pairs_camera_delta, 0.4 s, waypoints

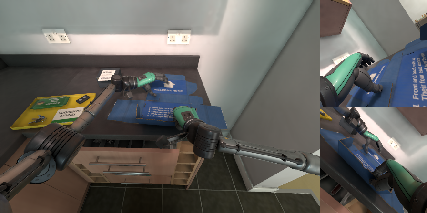R 68 67 518, -3 40 91, -18 -90 39, 0, tips 17 40 124, 22 53 126, 4 50 123, -12 46 121, -27 49 109. L 2 -96 678, 61 36 70, -68 69 25, 78, tips 15 -1 124, 21 -94 126, 4 -94 125, -13 -95 122, -27 -92 108. Base. Head 2 40. Camera 455, 0 -72 -69

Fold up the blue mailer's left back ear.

R: position x=+1 y=+4 z=+8 rotation rx=-0.9 ry=+0.1 rz=-0.4 thumb thumb_x=+0 thumb_y=+31 thumb_z=-16 index index_x=-4 index_y=-27 index_z=-14 middle middle_x=+0 middle_y=-3 middle_z=-1 ring ring_x=+0 ring_y=-1 ring_z=+0 little little_x=+0 little_y=+1 little_z=+0 | L: position x=-27 y=-18 z=-11 rotation rx=-0.1 ry=+0.0 rz=-0.1 grip=+2 thumb thumb_x=+2 thumb_y=+1 thumb_z=+1 index index_x=+0 index_y=+0 index_z=+0 middle middle_x=+0 middle_y=+0 middle_z=+0 ring ring_x=+0 ring_y=+1 ring_z=+0 little little_x=-1 little_y=-3 little_z=-1 | base forward=+0 left=+0 turn_left=+0.0 | head pan=-0.1 tilt=-0.1
